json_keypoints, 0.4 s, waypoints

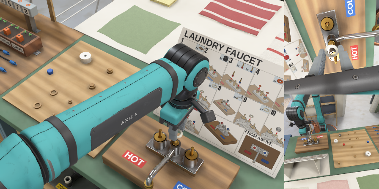R 535 -151 157, 0 0 -100, -99 13 0, 29. Camera 4 -327 873, 61 32 -72, 47 -88 0
{"arm": {"points": [535.0, -151.0, 276.9, 558.9, -154.5, 156.9, 510.3, -148.1, 157.0]}}

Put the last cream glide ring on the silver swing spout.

{"arm": {"points": [533.9, -150.8, 242.4, 552.4, -153.6, 122.4, 515.1, -148.7, 122.4]}}
